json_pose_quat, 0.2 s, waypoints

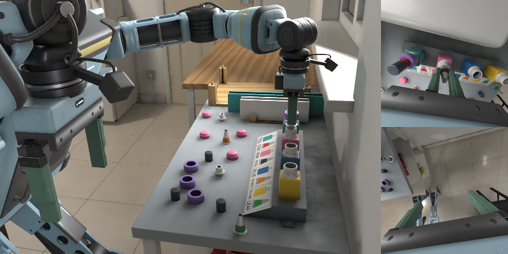R 340 -314 271, 0 0 -100, 0 -100 0, 110. L 615 240 138, 0 -1 -100, -2 -100 1, 20. Base. Camera 581 -666 515, -23 88 -41, 97 23 -5
{"right": {"position": [0.340, -0.314, 0.271], "rotation": [0.000, -1.000, 0.001, 0.000], "gripper": 0.110}, "left": {"position": [0.615, 0.240, 0.138], "rotation": [0.005, 1.000, -0.012, 0.001], "gripper": 0.020}, "base": [0.000, 0.000, 0.000]}

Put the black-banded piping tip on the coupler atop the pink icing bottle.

{"right": {"position": [0.339, -0.313, 0.270]}, "left": {"position": [0.615, 0.240, 0.128], "rotation": [0.005, 1.000, -0.010, 0.005], "gripper": 0.015}, "base": [-0.001, 0.000, 0.000]}
